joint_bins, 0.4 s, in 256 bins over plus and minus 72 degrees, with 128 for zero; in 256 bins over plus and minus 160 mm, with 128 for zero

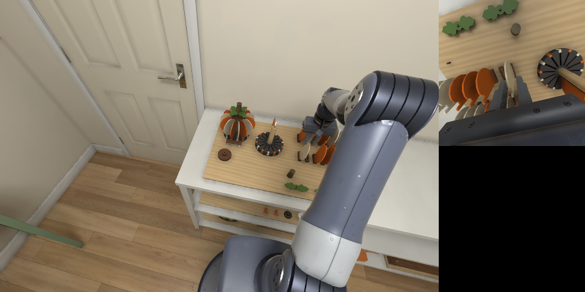R joints 10 49 70 0 61 -10, 589 -94 974, 1 0 -100, 1 100 0, 20. Torso joints 570. Base. Camera 15 170 1589, 60 14 -79, 22 -97 0

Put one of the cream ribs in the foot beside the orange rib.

130 127 130 129 127 126 47 128 128 128 128
